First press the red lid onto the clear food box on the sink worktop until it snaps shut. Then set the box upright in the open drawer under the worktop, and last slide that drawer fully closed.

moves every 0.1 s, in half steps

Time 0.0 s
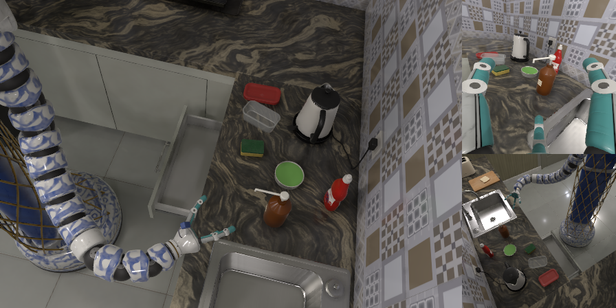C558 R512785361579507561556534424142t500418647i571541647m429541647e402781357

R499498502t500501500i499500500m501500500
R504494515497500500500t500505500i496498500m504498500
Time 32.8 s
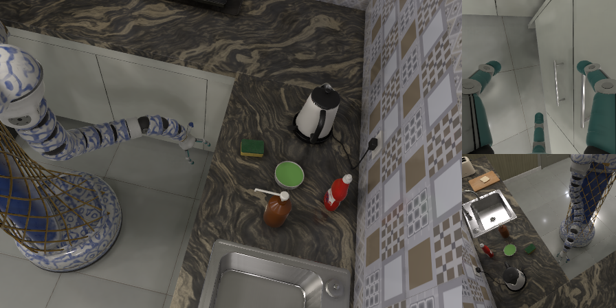C558 R490929517544589510562477425129t500427646i563536647m437536647e397855487

hold
hold
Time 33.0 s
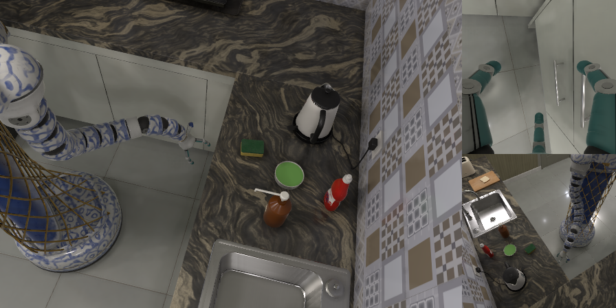C558 R490929517544589510562477425129t500427646i563536647m437536647e397855487

hold
hold
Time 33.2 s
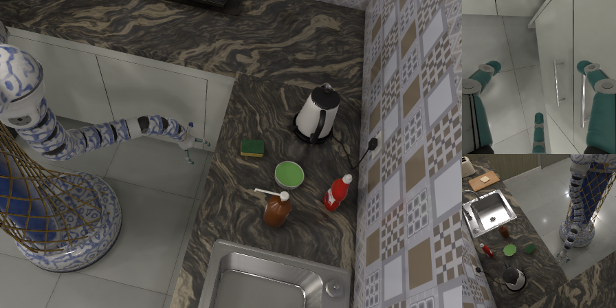C558 R490929517544589510562477425129t500427646i563536647m437536647e397855487

hold
R497498500
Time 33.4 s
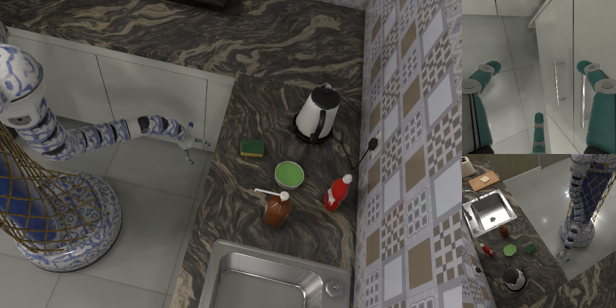C558 R490929517544589510562477425129t500427646i563536647m437536647e397855487

hold
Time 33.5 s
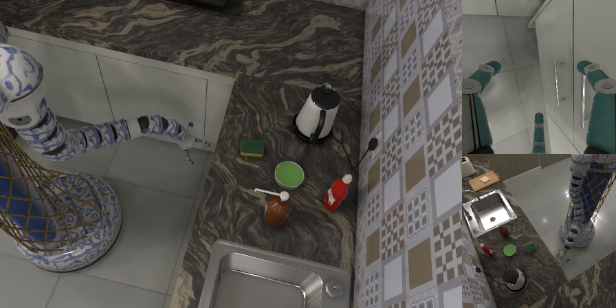C558 R490929517544589510562477425129t500427646i563536647m437536647e397855487

hold
hold
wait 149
done
